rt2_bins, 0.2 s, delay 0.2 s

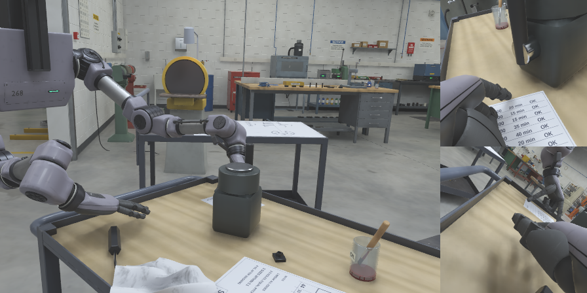R 583 -118 838, 5 22 -97, 22 95 22, 28, tips 55 104 74, 30 141 100, 5 153 102, -20 145 97, -44 120 88. L 717 239 855, -12 -40 -91, -99 15 6, 86, tips 15 19 121, 27 -120 118, 5 -44 75, -11 -40 66, -27 -38 60. Base. Camera 1282 -643 1267, -56 80 -23, 81 58 3

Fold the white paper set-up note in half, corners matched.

0 128 128 128 128 128 128 179 128 128 128 128 128 128 128 128 128 128 128 128 128 128 128 128 128 124 128 128 128 29 128 128 128 128 128 128 128 128 128 128 128 128 128 128 128 128 128 128
